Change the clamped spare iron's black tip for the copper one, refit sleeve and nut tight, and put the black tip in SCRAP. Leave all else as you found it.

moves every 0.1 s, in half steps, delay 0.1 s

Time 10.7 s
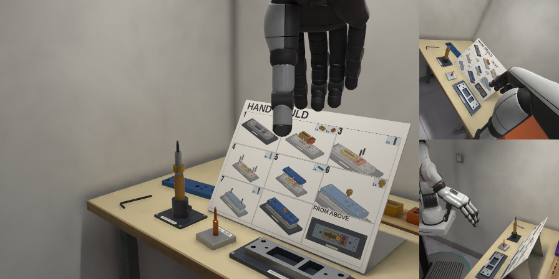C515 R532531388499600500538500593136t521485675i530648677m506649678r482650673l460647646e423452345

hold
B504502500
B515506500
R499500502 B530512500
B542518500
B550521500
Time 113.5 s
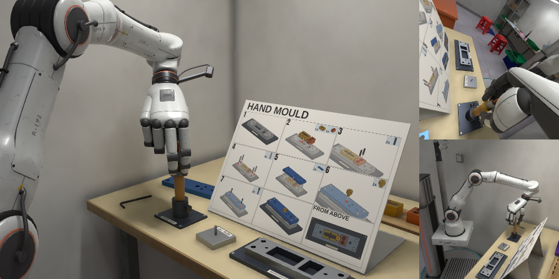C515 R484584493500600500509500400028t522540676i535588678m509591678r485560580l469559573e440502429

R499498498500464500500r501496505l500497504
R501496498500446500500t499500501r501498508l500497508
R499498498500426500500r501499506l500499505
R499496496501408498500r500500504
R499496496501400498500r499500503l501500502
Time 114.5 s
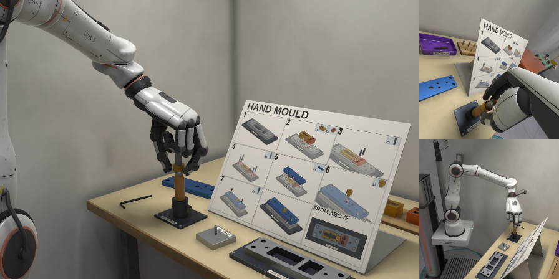C515 R484584493499600499600501502030t522541677i534592678m509592678r486557592l470556583e426487390

R499496496504414499500l500499501
R501496496504428499500l501499501
R501496498504440499500
R501496498504450499500
R501498498504454499500
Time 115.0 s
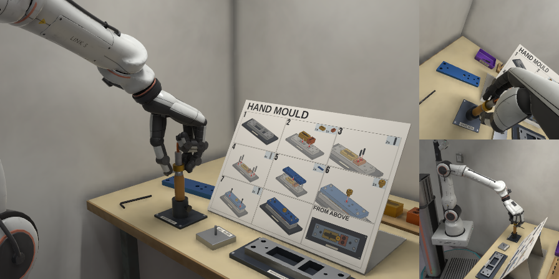C515 R484584492500600499575501566030t521541677i534592678m509592678r486557594l470555585e421487377

R503498497502458499500
R503498497502462501500
R502498499502462501500
R502498499502462501500
R502498499501462502500
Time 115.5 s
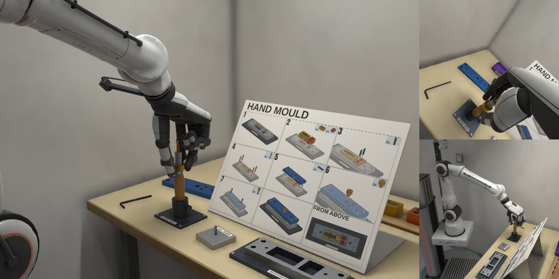C515 R484584492500600500543500590030t521541677i534592678m509592678r486557594l470555585e420487378

R502498499500460500500
R502498499500456500500
R501498498501452502500
R502498499501448502500
R500500500501444502500
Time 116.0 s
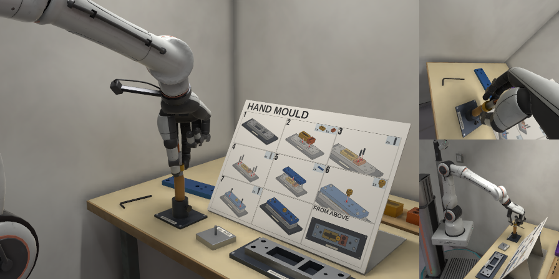C515 R484584492501600499503501600030t521541677i534592678m509592678r486557594l470555585e425487385

R500500500501434502500
R502500499501426502500
R502500499499418502500
R501500498497410503500
R502500499497414503500t500506500i500493500m500495500
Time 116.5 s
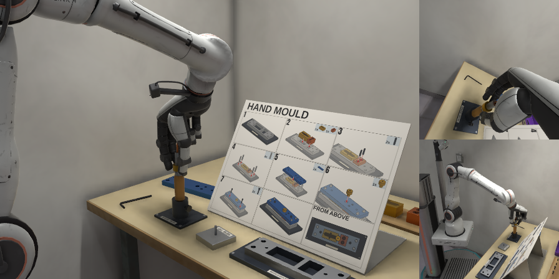C515 R484584492502600501438500578029t521541677i534592678m509592678r486557594l470555585e440490400

R502500499497422503500
R500502500497438503500i500493500m500495500
R500500500497458503500t500500499i500493500m500495500
R499500498496474501500t499503499i500498499m500499499
R499500498498486501500t499509497i499496498m500498498r500500498l500500499
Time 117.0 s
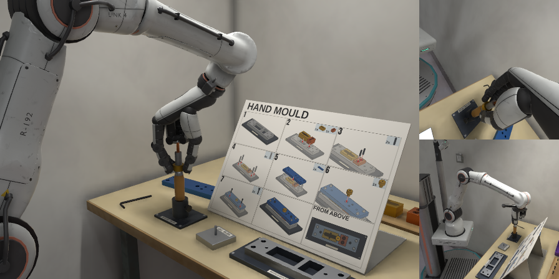C515 R484584492500600501405500530021t522543677i534584679m508586679r486557594l470555585e450496412

R499500498498500501500t500516496i498494497m500496497r500500496l501500496
R499498498498514501500t501520494i498492497m500493497r500500496
R498498499498534501500t501518495r500500496l501501496
R498498499500554500500r500500496l501501496
R498498499502572499500r500500496
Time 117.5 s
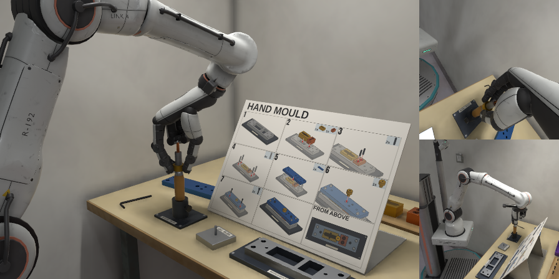C515 R484584492500600499410500544018t522546676i534584678m509586677r486557589l470556580e447494408

R498498499502588499500r500501496l500501497
R499498496502592499500r500501496l500501497
R499498496504588499500
R499498498504582499500r500501496l500501497
R499498498503574497500
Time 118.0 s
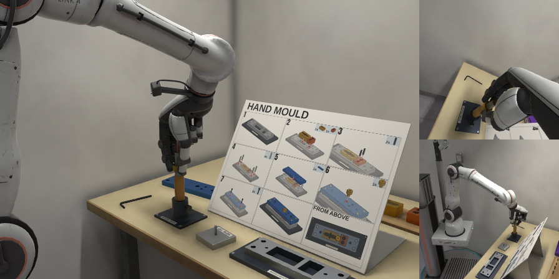C515 R484584492499600499469501595018t521546676i534584678m509586677r486558583l470557575e430488390

R499498498501564498500
R499498496501556498500r499502498l500501498
R499498498501550498500
R499498498501546498500
R499498498499544498500
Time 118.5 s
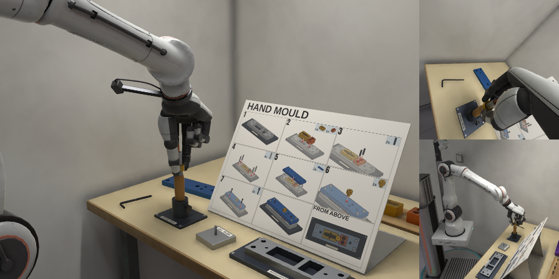C515 R484584492499600500524500597018t521547676i534585678m509587678r486560580l469559572e421487380

R499498498499542498500
R499498498499538498500t503516496i498491497m500491497r500501499
R501498498499538498500
R501498498499538498500
R499498498499540498500
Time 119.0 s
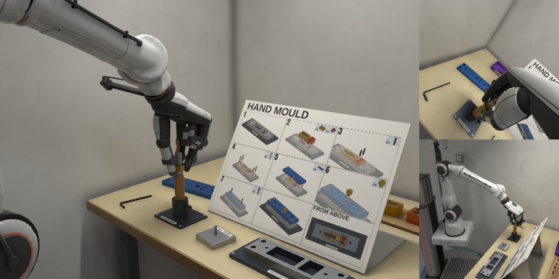C515 R484584492499600500559500581018t522547677i534585678m509587678r486561579l469559572e420487377

R499500498498544501500
R499500498498550501500
R499500498500556500500
R501500498499566498500
R502500499498576501500
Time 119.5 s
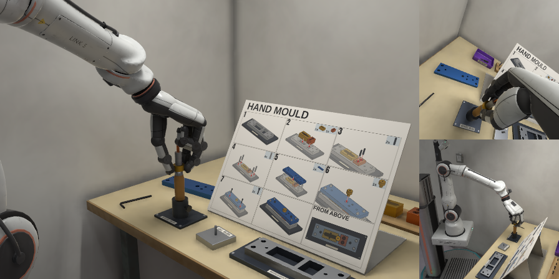C515 R484584492499600501589500545018t523547677i534586678m509587678r486561579l469559572e423487381

R502500499498586501500
R502500499498592501500
R502500499496596501500
R501500498497600503500
R501500498497602503500
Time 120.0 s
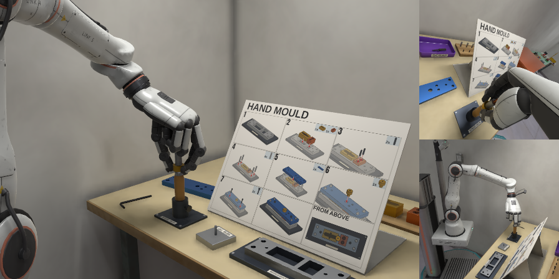C515 R484584493501600501592500462018t523546677i534585678m509586678r486561579l469559572e429490406

R501500498497604503500
R499502498499600502500
R499500498499586504500
R499500498499570504500t500509498i499495499m500496499
R499500498499548504500t500501500i500499500m500499500
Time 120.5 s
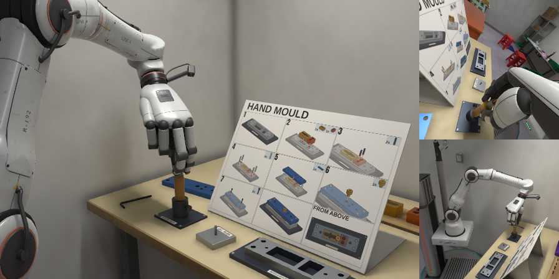C515 R484584493501600501527500404018t523546677i534585678m509586678r486561579l469559572e439500427

R499500496499528502500t500499500i500501500m500501500
R499502496501512502500t500499500i500502500m500501500
R499500498t500499500i500502500m500502500
Rt500498500i500503500m500503500
R499500498500500500500t499496499i499505499m500505499r500498503l500499502
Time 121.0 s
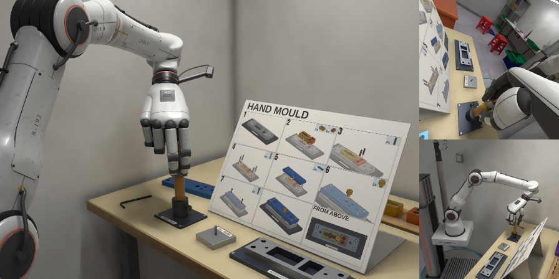C515 R484584493500600500509500400023t523543677i535588678m509588678r486561579l469559572e441502429

Rm500504500r500497509l501497507
R499498498t499498499r500499507l501498506
R499498498500494500500t499500500r500499504l500500506
R501498498500482500500r500500503l501499505
R501498498500464500500l501499506
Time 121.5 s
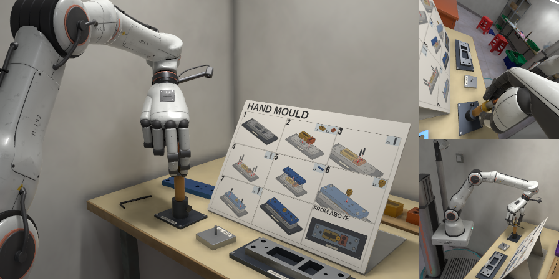C515 R484584493500600500512500401031t522540677i534592677m509592678r486558587l469557579e440501429

R499496498500444500500r500500503
R499498498500424500500r500500503
R499496498501410498500r500500503
R499496498501398498500r500500503
R499496498501396498500r500499502
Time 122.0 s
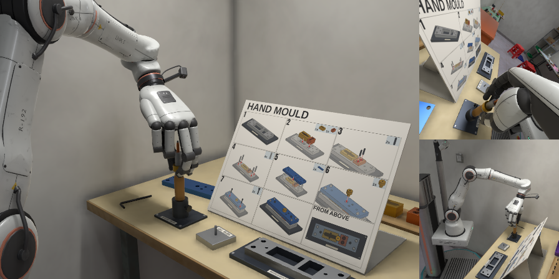C515 R484584493499600500571500430031t522540677i534592677m509592678r486558592l470556584e431492413

R499496498501398498500
R499496496502398499500
R499496496504400499500
R499496496504404499500
R499496496504414499500
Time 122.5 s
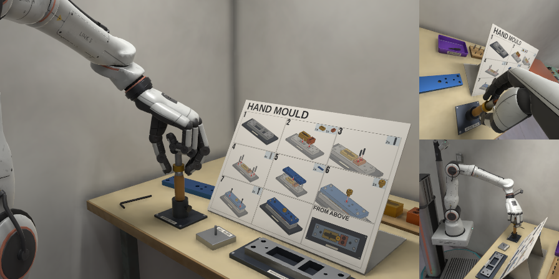C515 R484585493499600499598501520031t522540677i534592677m509592678r486557593l470556584e424487385

R499496496504428499500
R501496498504442499500
R501496498504450499500
R501498498502454499500
R503498497502460499500
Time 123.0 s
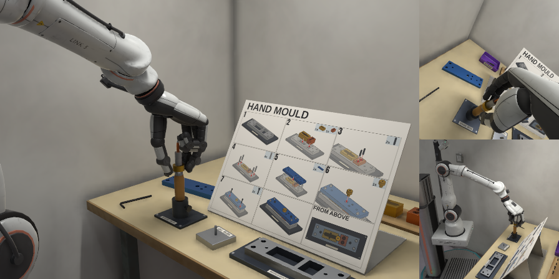C515 R484584492500600499568501573031t522540677i534592677m509592678r486557593l470556584e421487377

R504498499502462501500
R502498499502462501500
R502498499502462501500
R501498498501462502500
R502498499501460502500
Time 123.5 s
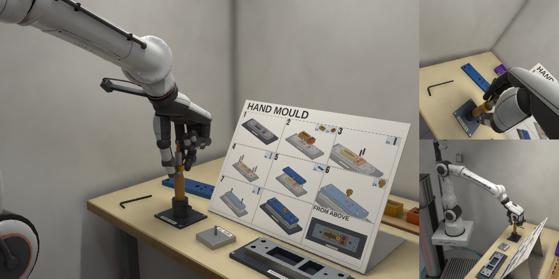C515 R484584492500600499537500593031t522540677i534592677m509592678r486557593l470556584e421487379

R500498500501456502500
R500498500502452501500
R502498499502446501500
R502500499501442502500
R502500499499434502500
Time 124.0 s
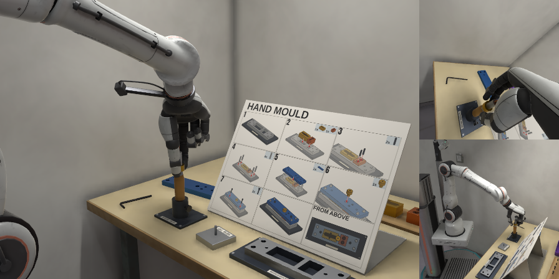C515 R484584492501600500492500600031t522540677i534592677m509592678r486557593l470556584e427487387

R502500499499426502500
R502500499499418502500
R499500498499412502500
R500500500499412502500t500505500i500497501m500495500
R502500499497420503500
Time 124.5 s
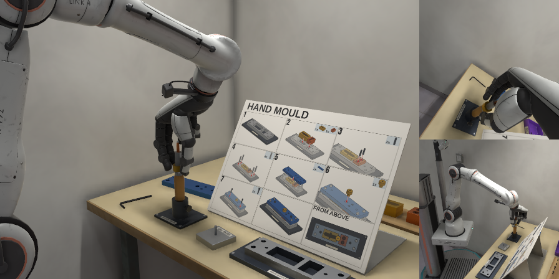C515 R484584492501600501426500567031t522540677i534592678m509592678r486557593l470556584e443492404

R502502499496436501500t500505500i500496500m500495500
R500502500496458501500t499499500i500494500m500494500
R498500499497474503500i500494500m500499500
R499500498496484501500i500495500
R499500498498500501500i500493499
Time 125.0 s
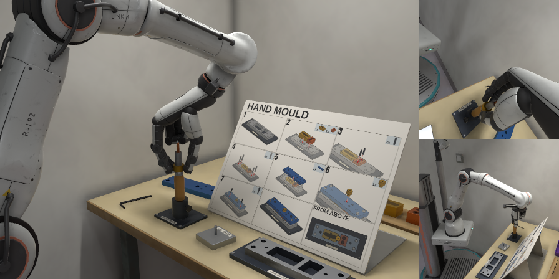C515 R484584492500600501404500527023t522542677i534585679m509586678r486557593l470556584e450497413

R499498498498516501500t500508498i499496498m500495498r500500499
R501498496500536500500t501513497i499495498m500493498r500500496l500500496
R501498496500554500500t502516496i498495498m499492497l501501496
R499496496500572500500t502516496i499493498m499492497r500500496
R499498496502586499500t503516495i498492497m499491496r500500496l501501496
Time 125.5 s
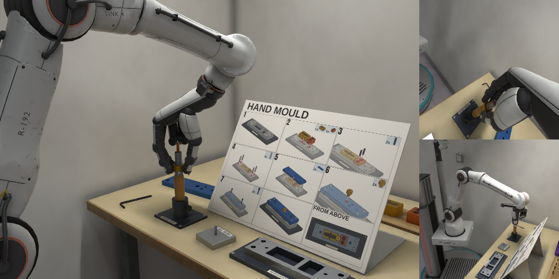C515 R484585492500600499417500555019t521545676i534584678m509586678r486557590l470556581e445492405

R499496496504592499500r500500496
R499496496504590499500r500501496l500501497
R499496496501582498500t503515496r499501496l500501497
R499496496501572498500
R499496496501566498500m500490496r499501496l500501497
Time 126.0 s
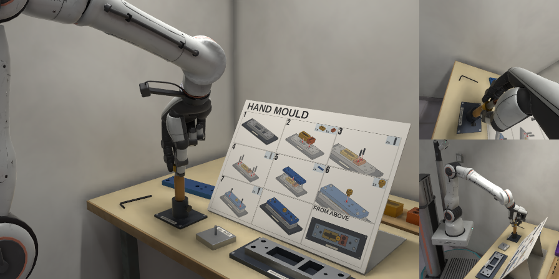C515 R484585492499600499482501598018t521546676i534584678m508586678r486558584l470558576e428487388

R499496496501558498500
R499498496501552498500t502514496r500502498l500501497
R499498496501546498500
R499496496501544498500r500502499
R499496496499540498500
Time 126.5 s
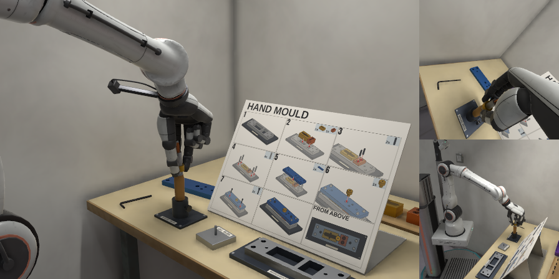C515 R484585492499600500532500595018t522546676i534584678m509586678r486559580l469559572e421487379

R499498496499538498500t501514496r499502499
R499498496499538498500
R499498496498538499500
R499498496498542501500
R499498496500544500500
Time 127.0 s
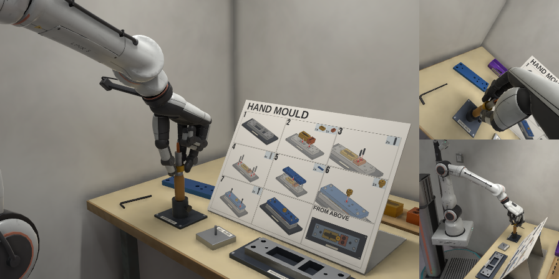C515 R484585493499600500565500576018t522546676i534585678m509586678r485561580l469559572e421487377

R499498496499548498500
R499498496498554499500
R501498498498566501500
R501498498498578501500
R499498498498588499500
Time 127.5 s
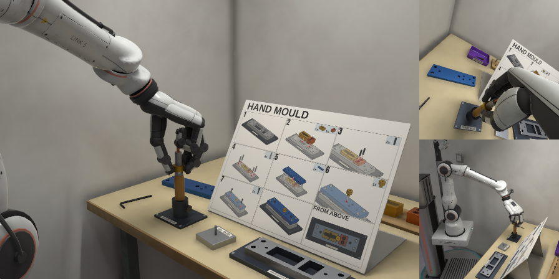C515 R484585493499600501595500532018t522546676i534585678m509586678r485561580l469559572e424487385

R499498498496592501500
R501498498496598501500
R501498498496600501500
R499498498499604502500
R499498498499604502500t499515496
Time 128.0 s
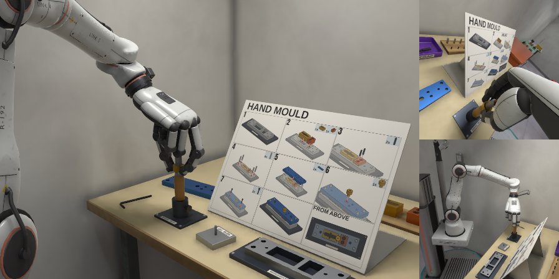C515 R484584493501600501583500444018t522545676i534584678m509585678r485561580l469559572e431492412

R499500498497598503500
R499500498497584505500
R499498498499566504500t500508498i499495499m500495498
R498498499501548502500t501501500i500499500m500499500
R498498499501528502500t501499500i500501500m500501500
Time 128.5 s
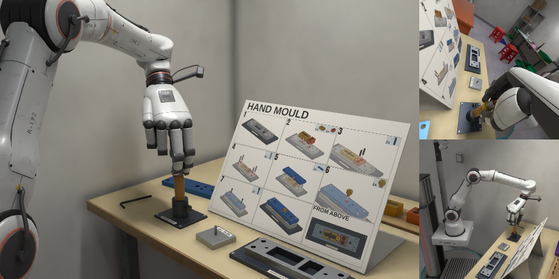C515 R485584493501600500518500402019t521545676i534584678m509586678r485561580l469559572e440501429

R497500497501512502500t501498500i500501500m500501500
R499500498t500498499i499502499m500502499
Rt500497500i500502500m500502500
R499498498t500496500i500503500m500503500
Rt500499500i500503500
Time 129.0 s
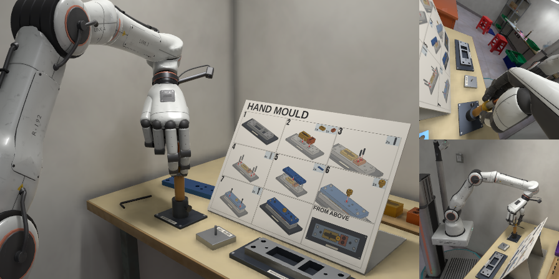C515 R484585493500600500509500400026t522542676i534588678m509589678r485561580l469559572e441502430

R499498498500490500500r501500500l499500500
R501500498500476500500i500502500m500502500r501500504l499499502
R501498498500454500500t499500500r501499506l500497508
R499496498500436500500i500501500r501495507l501498505
R499496496499418498500r499497508l502498508
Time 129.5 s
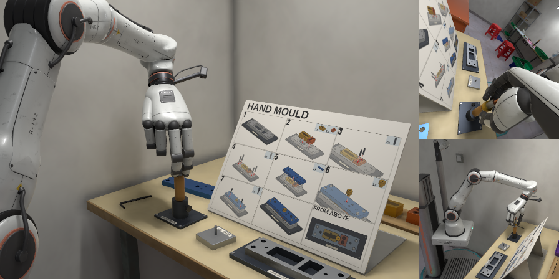C515 R484585493499600500534500406030t522541676i534591678m509592678r486560584l468557577e437498425

R499498496501404498500r499500505l502499506
R499496498501396498500r499501505
R499496498501394498500r500500503
R499496498502398499500l500500501
R497496497502400499500r500499502
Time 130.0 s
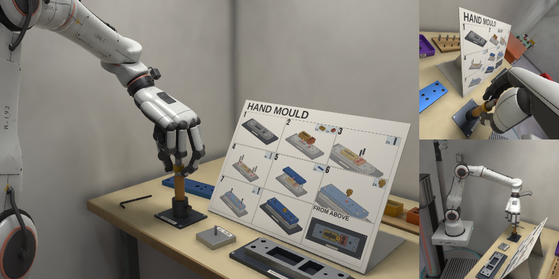C515 R484585493499600499596500471030t521540676i534592678m509592678r486558593l470556584e428489399

R499496496504402499500
R499496496504406499500
R501496496504418499500
R501496496504434499500
R501496498504444499500
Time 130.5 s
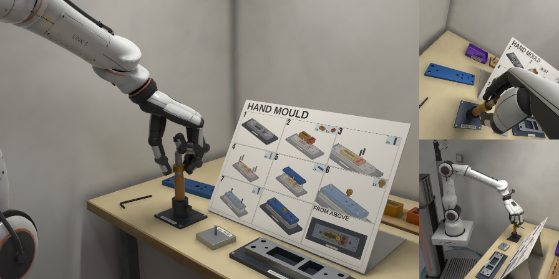C515 R484585492499600498584502554030t521540676i534592678m509592678r486557594l469556584e422487379

R501496498504454499500
R501496498502458499500
R502498499502460501500
R502498499502462501500
R504498499502462499500
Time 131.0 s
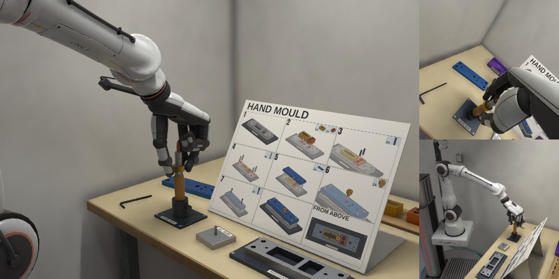C515 R484585492500600499554501584030t521540676i534592678m509592678r486557594l469556584e420487378

R501498498502462499500
R501498498501460502500
R502498499501458502500
R502500499501454502500
R500500500501450502500
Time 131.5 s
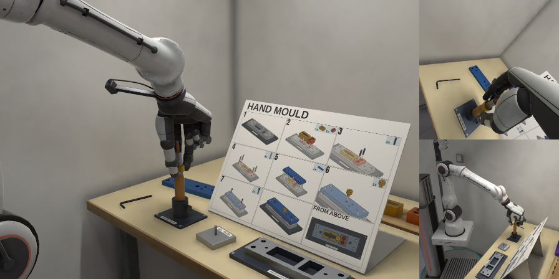C515 R484585492501600499518501598030t521540676i534592678m509592678r486557594l469556584e423487382

R502498499502446501500
R502498499501442502500
R502500499501432502500
R502500499499424502500
R502500499499414502500
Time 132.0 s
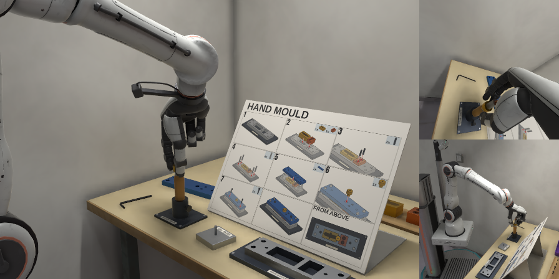C515 R484584492501600501461500592030t521540676i534592678m509592678r486557594l469556584e434488394

R500500500499408502500t500501501i500498500m500497500
R502502499497416503500t500504501i500495500m500494500
R502500499497430503500i500495500
R500500500497446503500t500506500i500495500m500494500
R499500498496462501500t500502500i500495500m500499500
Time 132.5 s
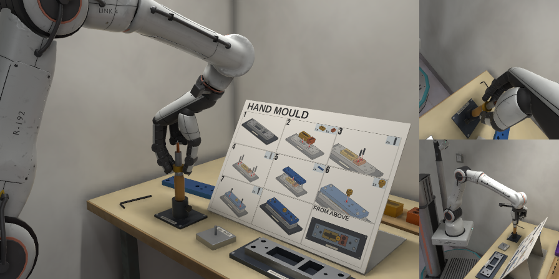C515 R484584492501600502408500540023t522543677i534587678m509587678r486557594l469556584e449495410

R499500498496478501500i500495500
R499500498498490501500t500505499i499499500m500497499
R499500498498506501500t500512497i499497499m500493498r500501497l501500498
R499500498498522501500t500515496i499496498m500492497r500500496l501501496
R499500498500544500500i499495498r500500496
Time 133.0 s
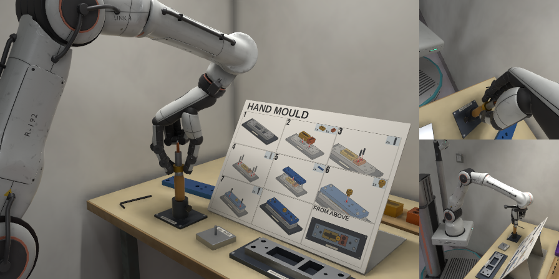C515 R484584492500600500405500531020t522544677i534584678m509586679r486557593l470556583e450496412

R499498496500562500500t501515496m500492497r500500496l501501496
R499498496502578499500t501516495i499495498m500491496r500500496l501501497
R499498496502592499500t502518495i499494498r500501496l501501497
R499498496502592499500m499490496r500501496l500501497
R499498496504584499500t503517495m499489496r500501496l500501497
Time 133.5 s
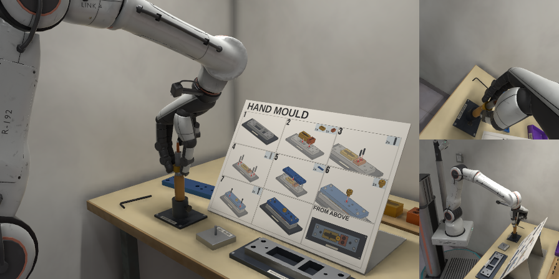C515 R484585492499600499446501584018t521546677i534584678m509586679r486558586l470558577e436489396

R499498496503578497500r500501496l500501497
R499498498501570498500
R499498498501560498500i498493497r499501497l500501497
R499498496501556498500
R499498496501550498500
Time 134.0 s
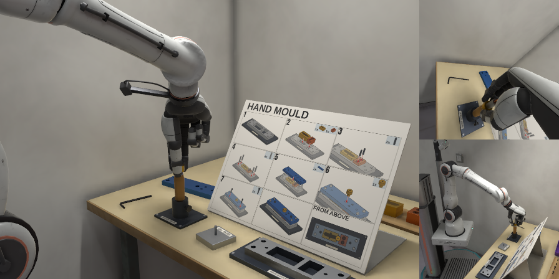C515 R484585492499600500510500599018t522546677i534585678m509586679r486559581l469559573e423487383

R499498498499544498500r500502499
R499498498499540498500
R499498498499538498500
R499498498499538498500
R499498498499540498500
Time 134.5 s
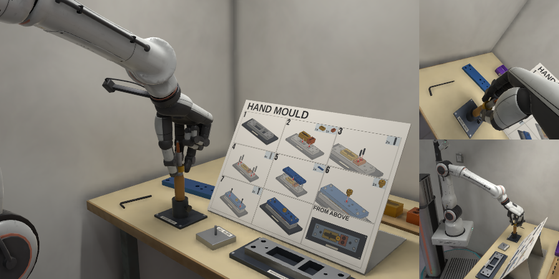C515 R484585492499600500549500587018t522547677i534585678m509586679r486560580l469560572e420487378

R499498498499540498500
R499498498498542499500
R499498498498546501500
R501498498498552501500
R501498498498558499500
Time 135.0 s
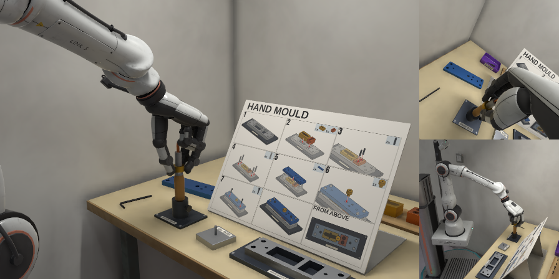C515 R484585492499600501580501560018t523547677i534585678m509586679r486560580l469559572e422487379

R501498498498570499500
R501500498500580500500
R502500499498588501500
R502498499496594501500t499516495
R502500499496600501500
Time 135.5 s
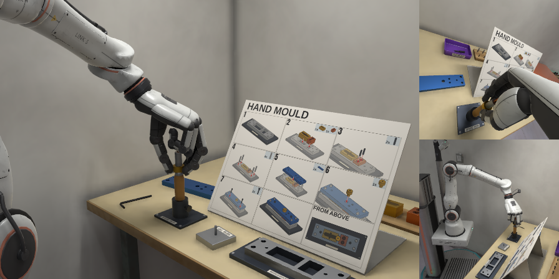C515 R484585493500600501600500491018t524546677i534585677m509585678r486560580l469559572e427488397

R501500498499602502500
R499500498499604502500
R499500498497602503500t505518495i499494498
R499500498497594503500
R501500498499580504500t508515497i498494499m500492497
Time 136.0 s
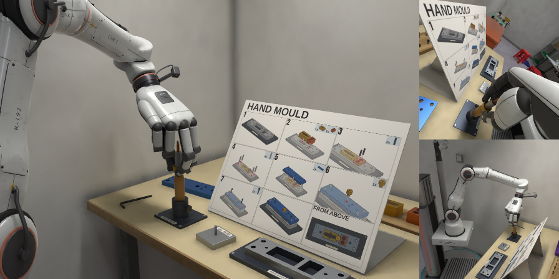C515 R484585493501600500549500413017t516546676i534585677m509584678r486560580l469559572e436498424

R504500499501560504500t504506499i499497499m500498499
R504500501501542504500t501499500i500499499m500502500
R502500499501522502500t501498500i500500499m500503500
R501500498501508502500t501498500i500501500m500502500
Rt501498500i499502500m500503500
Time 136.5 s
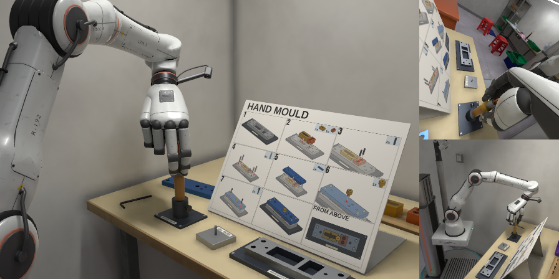C515 R484585493501600500509500400021t515544676i535586677m509586678r486560580l469559572e441502430

Rt501496500i500504500m500505500r500500501l500500501
Rt503496500i500505500m500506500r500498506l500499502
R499500498501498502500t504498500m500504500r500498505l501497507
R502500499500488500500t504500500r500498509l500498505
R502498499500476500500i499501501r500499507l501498507
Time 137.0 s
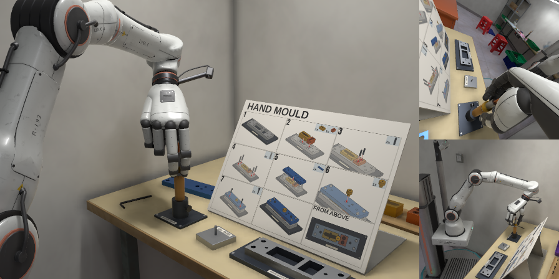C515 R484585493500600500510500401031t519540676i534591677m509592678r486558585l469557577e440502429

R500496500500458500500r500499506l501499506
R499496498500444500500l501499505
R498496499502428499500r500500503
R499496498501418498500l500500502
R498496499501422498500
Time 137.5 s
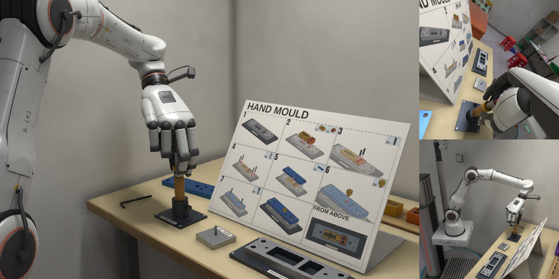C515 R485585493499600500558501419031t521540676i533592678m509592678r486557593l470556584e433495418

R498496499499434498500t501502500i500496500m500497500
R499496498501450498500t501505500i500494500m500495500
R499496498502468499500i500494500m500495500
R499498498502482499500t500504501i500494500m500495500
R499498498500490500500t500499500i500498499m500499499
